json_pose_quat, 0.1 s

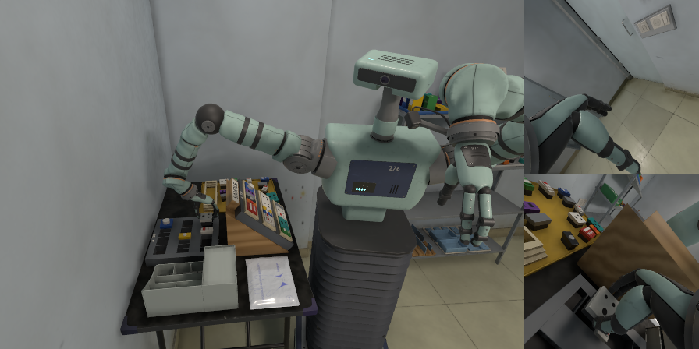R 22 -584 85, 0 0 -100, -23 97 0, 39, tips 13 12 104, 17 64 105, 3 64 105. L 534 -6 502, 0 0 -100, -100 0 0, 81, tips 13 10 103, 18 -89 104, 3 -90 105. Base. Camera 956 -258 783, -88 -10 -47, -12 99 1
{"right": {"position": [0.022, -0.584, 0.085], "rotation": [0.000, -0.116, 0.993, 0.000], "gripper": 0.039, "thumb": [0.013, 0.012, 0.104], "index": [0.017, 0.064, 0.105], "middle": [0.003, 0.064, 0.105]}, "left": {"position": [0.534, -0.006, 0.502], "rotation": [0.001, 0.707, -0.707, 0.000], "gripper": 0.081, "thumb": [0.013, 0.010, 0.103], "index": [0.018, -0.089, 0.104], "middle": [0.003, -0.090, 0.105]}, "base": [0.000, 0.000, 0.000]}

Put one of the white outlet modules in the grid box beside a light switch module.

{"right": {"position": [0.021, -0.583, 0.073], "rotation": [0.000, -0.121, 0.993, 0.001], "gripper": 0.025, "thumb": [0.015, 0.034, 0.100], "index": [0.017, 0.050, 0.102], "middle": [0.004, 0.055, 0.103]}}
